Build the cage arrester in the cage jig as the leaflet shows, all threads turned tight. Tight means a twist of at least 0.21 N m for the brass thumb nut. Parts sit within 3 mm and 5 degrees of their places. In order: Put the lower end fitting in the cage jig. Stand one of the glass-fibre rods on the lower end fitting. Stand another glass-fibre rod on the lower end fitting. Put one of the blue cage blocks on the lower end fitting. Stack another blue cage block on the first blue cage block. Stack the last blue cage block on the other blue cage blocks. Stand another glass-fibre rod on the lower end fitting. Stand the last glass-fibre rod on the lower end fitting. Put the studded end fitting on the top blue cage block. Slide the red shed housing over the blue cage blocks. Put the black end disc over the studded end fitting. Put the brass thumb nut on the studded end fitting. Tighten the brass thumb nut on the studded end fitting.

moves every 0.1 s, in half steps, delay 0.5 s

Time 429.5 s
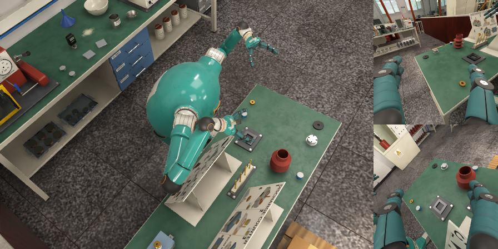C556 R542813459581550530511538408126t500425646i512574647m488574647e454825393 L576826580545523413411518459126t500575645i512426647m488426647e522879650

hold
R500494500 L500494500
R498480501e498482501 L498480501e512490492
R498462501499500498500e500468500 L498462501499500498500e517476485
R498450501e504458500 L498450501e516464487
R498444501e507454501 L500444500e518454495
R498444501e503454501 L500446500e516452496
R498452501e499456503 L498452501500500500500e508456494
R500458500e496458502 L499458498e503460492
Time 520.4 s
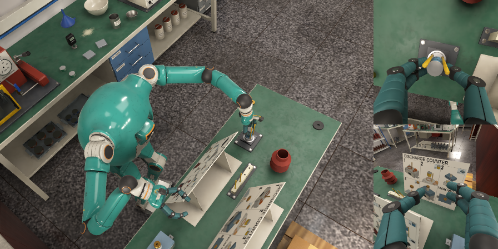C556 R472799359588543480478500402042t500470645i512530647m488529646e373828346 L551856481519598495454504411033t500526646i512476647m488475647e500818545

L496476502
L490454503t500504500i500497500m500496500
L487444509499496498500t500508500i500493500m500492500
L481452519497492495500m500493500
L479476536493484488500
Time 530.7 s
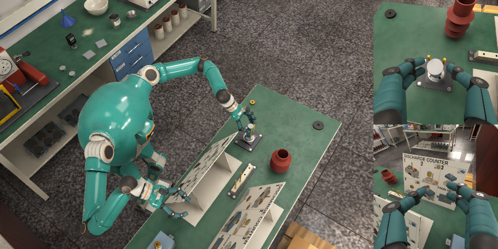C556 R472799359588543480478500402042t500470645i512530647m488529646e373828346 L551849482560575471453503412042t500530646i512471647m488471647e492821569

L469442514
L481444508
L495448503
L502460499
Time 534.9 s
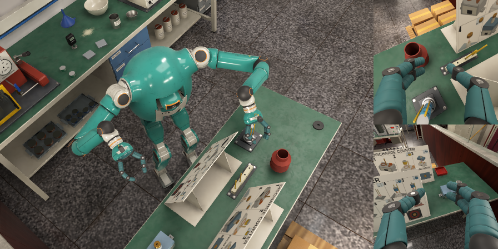C556 R423799394558542430423500436042t500470645i512530647m488529646e337829446 L557829451530575441409504459043t500531646i512471647m488470647e571811549

B499526469
B499524472
B499521475
B499518478
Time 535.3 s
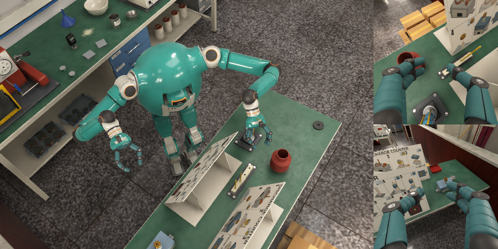C556 R416799405548542423415500447042t500470645i512530647m488529646e338829466 L557829443521575437404504472043t500531646i512471647m488470647e582811539

B499516481
B499514484
B499511487
B500508491
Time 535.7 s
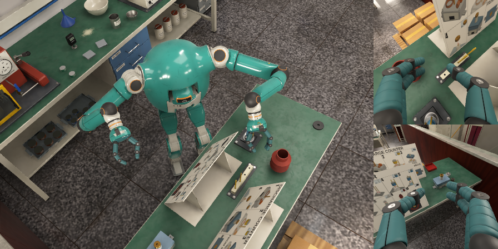C556 R412799413540542419410500456042t500470645i512530647m488529646e341828481 L556829437515575435402504481043t500531646i512471647m488470647e591811531

B500505494
hold
hold
hold
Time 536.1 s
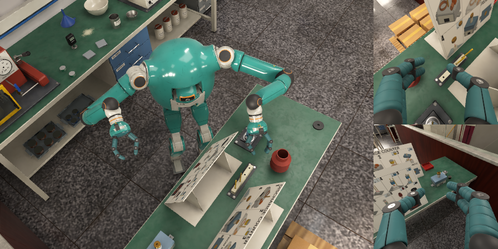C556 R410799418535542417408500461042t500470645i512530647m488529646e343828491 L555829434512575434401504487043t500531646i512471647m488470647e595811525

L521506506492508499500t500492500i500507500m500508500
L543512513482514500500t500498500i500501500m500501500
L556514518476518501500t500495499i500504499m500504499
L560516519474522501500t500495500i500505500m500505500
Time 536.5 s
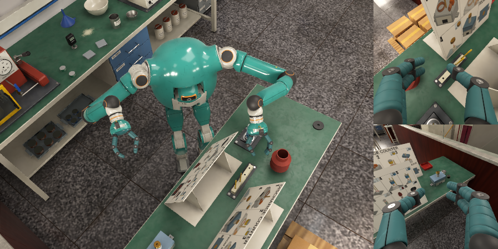C556 R410799420533543416407500463042t500470645i512530647m488529646e344828494 L555829433510575434401504489043t500531646i512471647m488470647e597811523

L560518519473524503500i500505500m500505500
L550516518473524503500
L527514511471524505500t500496500i500504500m500505500
L496516504471524507500t500498500i500501500m500502500
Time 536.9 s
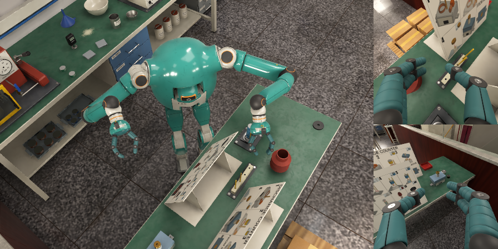C556 R410799420534543416407500463042t500470645i512530647m488529646e343828494 L559831434507570429400503493035t500526646i512474647m488474647e600811531

L468524498471524507500t500494498i500504499m500505499
L449532492473524507500t500499500i500501500m500501500
L443538490473522509500t500495498i500504499m500504499
L443540490473522511500t500502501i500501501m500500501
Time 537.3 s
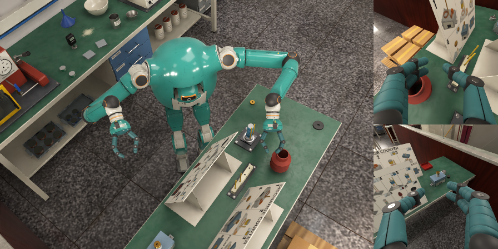C556 R410799420534542416407500463042t500470645i512530647m488529646e344829494 L571834437493555417401502510027t500522646i512478646m488478647e606806554

L445540490475522511500
L445540488477522512500
L449538486479520512500
L453536487481518512500
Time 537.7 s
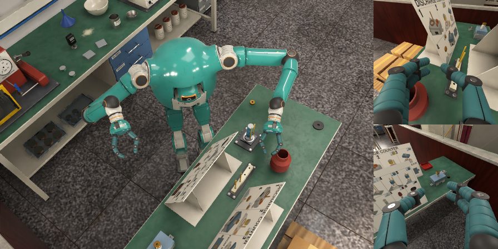C556 R410799420534542416407500463042t500470645i512530647m488529646e343828494 L566838437476536410404502527019t500517645i512481646m488482646e606812559

L458532483485516510500
L462530482489512509500
L474522481493508505500
L482516484
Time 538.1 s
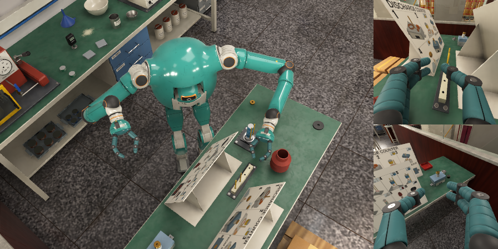C556 R410799420533543416407500463042t500470645i512530647m488529646e344828494 L553847434459516410409501542020t500519645i512482647m488482647e604827556

L491506489
L498504498500500500500
L500500500
hold
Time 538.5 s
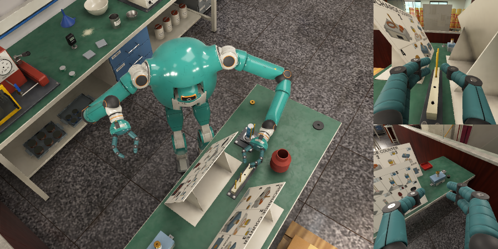C556 R410799420533543416407500463042t500470645i512530647m488529646e344828494 L543853430448502415415500552020t500519646i512482647m488482647e600834548

hold
hold
hold
L490498483
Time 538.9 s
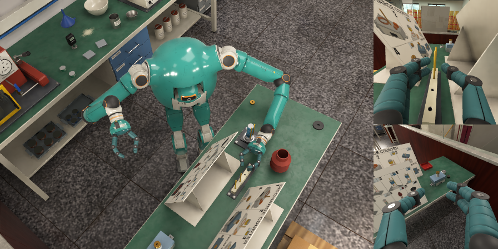C556 R410799420533543416407500463042t500470645i512530647m488529646e343828494 L541855428446500416416500554020t500519646i512482647m488482647e599836545

L482498464
L477498457
L478498461
L481500468
L487500476
L493500489
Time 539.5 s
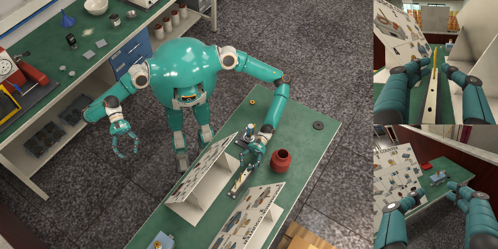C556 R410799420533542416407500463042t500470645i512530647m488529646e344828494 L540855426446500416416500554020t500519646i512482647m488482647e598836544

L498500496
hold
Lt500495500i500506500m500506500
hold
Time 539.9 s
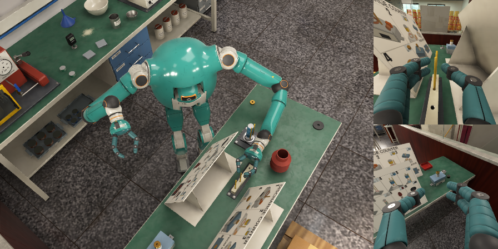C556 R410799420533543416407500463042t500470645i512530647m488529646e344828494 L536855418446500416416500554020t500519646i512482647m488482647e595838535

Lt500495500i500506500m500506500
Lt500495500i500506500m500507500
Lt500495500i500506500m500506500
Lt500495500i500506499m500507499
Lt500495500i500506499m500506499
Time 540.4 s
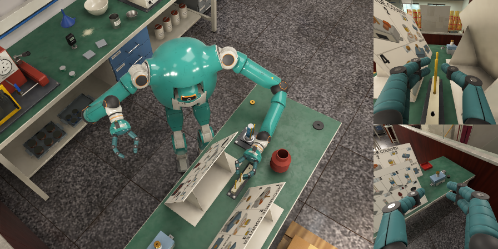C556 R410799420533542416407500463042t500470645i512530647m488529646e343828494 L535855416446500416416500554019t500519646i512482647m488482647e594839534

Lt500497499i500502499m500503499
Lt500495497i500503498m500504498
hold
hold
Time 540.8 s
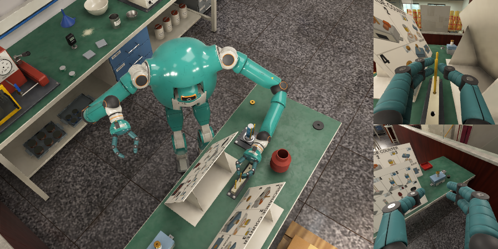C556 R410799420533542416407500463042t500470645i512530647m488529646e343828494 L535855416446500416416500554005t500512646i512490647m488490647e594839534

Lt500496498i500503499
hold
hold
L500500500498500500500t500498499i500501499m500502499
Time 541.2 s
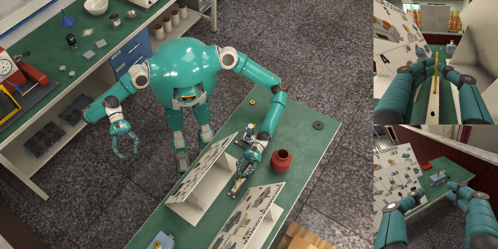C556 R410799420533543416407500463042t500470645i512530647m488529646e343828494 L535855416446500416416500554002t500511646i512491647m488492647e594839534

Lt500499500i500500499m500500501
Lt500501500i500498500m500498500
Lt500503500i500497500m500497500
Lt500504500i500496500m500496499
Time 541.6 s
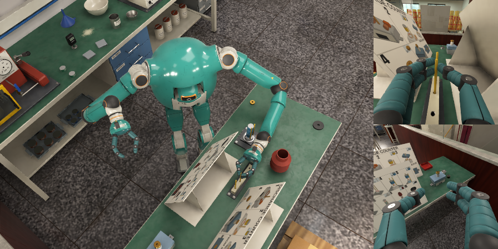C556 R410799420533543416407500463042t500470645i512530647m488529646e343828494 L535855416446500416416500554002t500511645i512492646m488492647e594839534

Li500497500
Lt500501500m500496500
hold
Li500499500
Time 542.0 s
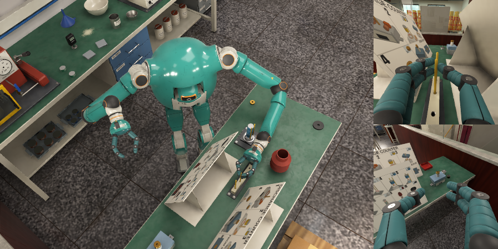C556 R410799420533543416407500463042t500470645i512530647m488529646e343828494 L535855416446499416416500554004t500511645i512491646m488491648e594839534

hold
hold
L502500502
L502500504t500496500i500504500m500505499
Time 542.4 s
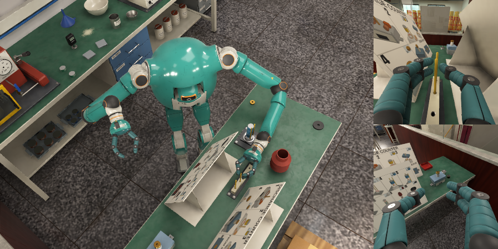C556 R410799420533542416407500463042t500470645i512530647m488529646e343828494 L535855416446499416416500554011t500515645i512487646m488487647e594839534

Lt500495500m500506499
Li500504500
Lt500495500i500505500m500505500
Lt500499500m500502500
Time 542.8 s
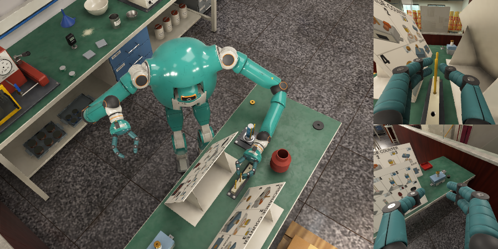C556 R410799420533542416407500463042t500470645i512530647m488529646e343828494 L535855416446499416416500554012t500515645i512486646m488486647e594839534

Li500501500m500501500
Lt500496498i500502499m500503499
Lt500494497m500503498
Lt500493497i500503498m500504498
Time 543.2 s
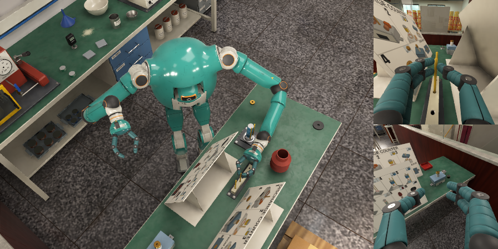C556 R410799420533542416407500463042t500470645i512530647m488529646e343828494 L535855417446499416416500554004t500511646i512490646m488490646e594839534

Lt500494498i500504498
hold
Lt500495499
hold
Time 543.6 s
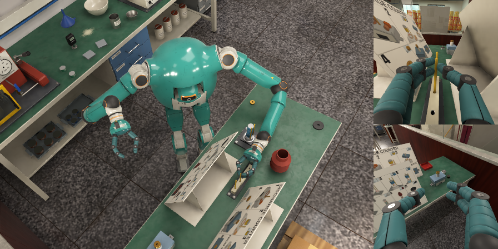C556 R410799420533543416407500463042t500470645i512530647m488529646e343828494 L535855417446499416416500554003t500511646i512491647m488491647e594839534

Lt500497499i500503499m500503499
Lt500499499i500501500m500501500
Lt500501500i500499500m500499500
Lt500502500i500498500m500498500
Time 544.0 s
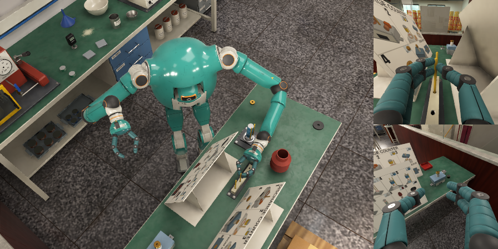C556 R410799420533542416407500463042t500470645i512530647m488529646e343828494 L535855417446499416416500554002t500509645i512491646m488491646e594839534

Lt500503500i500496500m500496500
Lt500504500i500496500m500496500
Li500497500m500497500
Li500499500
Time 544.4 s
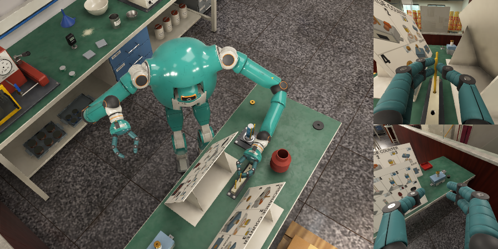C556 R410799420533542416407500463042t500470645i512530647m488529646e343828494 L535855417446499416416500554003t500510646i512490647m488491647e594839534

hold
hold
Lt500500499
hold
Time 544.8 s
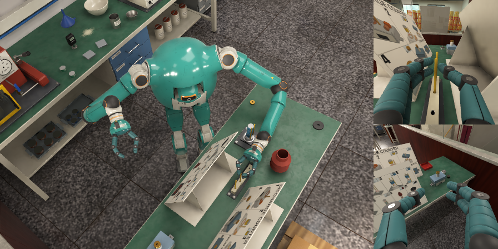C556 R410799420533542416407500463042t500470645i512530647m488529646e343828494 L535855417446499416416500554010t500514646i512487647m488487647e594839534

L500500498
Lt500495500i500505500m500504500
L498500498t500496500m500505500
Lt500496500i500505500m500505500
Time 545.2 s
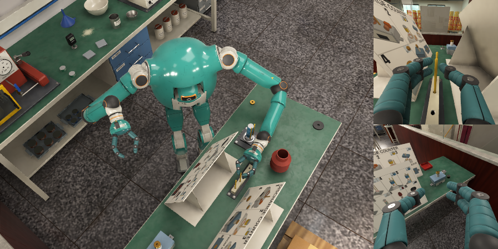C556 R410799420533543416407500463042t500470645i512530647m488529646e343828494 L535855417446499416416500554012t500515646i512486647m488486647e594839534

Lt500495500i500506500m500505500
Lt500500501i500501500m500506500
Lt500498499i500502499m500502499
Lt500495497i500504498m500503498
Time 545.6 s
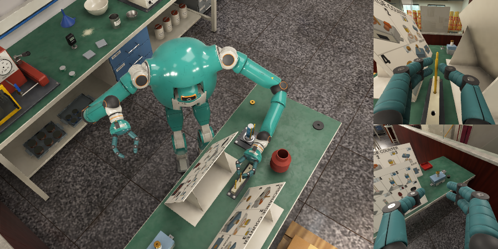C556 R410799420533543416407500463042t500470645i512530647m488529646e343828494 L535855417446499416416500554008t500513645i512488647m488487647e594839534

hold
Lt500493497i500505498m500504498
Lt500494498
hold
